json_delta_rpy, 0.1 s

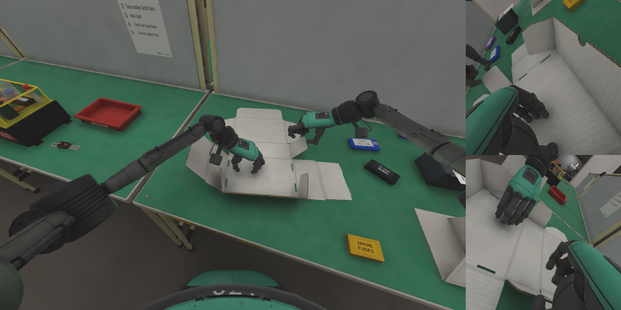R 563 -246 63, 6 19 -98, 25 95 20, 26, tips 17 19 106, 16 76 108, 7 43 74, -10 40 66, -21 39 60. L 467 -47 17, 2 0 -100, 3 100 0, 42, tips 14 -19 124, 21 -71 125, 4 -80 125, -12 -80 121, -28 -82 109. Base. Head 0 46. Camera 112 -2 529, 64 0 -77, 0 -100 0

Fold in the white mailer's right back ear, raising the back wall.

{"right": {"position": {"x": 1.5, "y": 13.7, "z": 0.2}, "rotation": {"roll": -0.6, "pitch": 0.1, "yaw": -0.1}, "grip": 0.25}, "left": {"grip": 0.27, "index": {"index_x": -0.1, "index_y": -1.5, "index_z": 0.2}, "middle": {"middle_x": 0.7, "middle_y": 0.0, "middle_z": 0.9}}, "base": {"forward": 0.0, "left": 0.3, "turn_left": 0.1}}
